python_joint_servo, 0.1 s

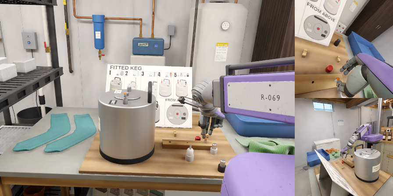R joints -23 75 27 -36 -56 69, 604 147 77, 0 0 -100, 86 -52 0, 24, tips 15 28 122, 24 67 123, 6 67 123, -9 31 79, -18 32 70. Torso joints 712. Base. Camera -218 324 490, 94 7 -32, 8 -100 3
arm.servo_j([-0.400, 1.303, 0.027, -0.623, -0.984, 1.210])
arm.gripper.move(0.024)
arm.move_thumb(0.015, 0.028, 0.122)
arm.move_index(0.024, 0.067, 0.123)
arm.move_middle(0.006, 0.067, 0.123)
arm.move_ring(-0.009, 0.031, 0.079)
arm.move_little(-0.018, 0.032, 0.070)
torso.move(0.712)
base.move(0.000, 0.000, 0.000)

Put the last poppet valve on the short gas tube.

arm.servo_j([-0.401, 1.290, 0.029, -0.628, -0.975, 1.220])
arm.gripper.move(0.022)
arm.move_thumb(0.015, 0.029, 0.122)
arm.move_index(0.024, 0.065, 0.123)
arm.move_middle(0.006, 0.065, 0.123)
arm.move_ring(-0.009, 0.031, 0.078)
arm.move_little(-0.018, 0.033, 0.070)
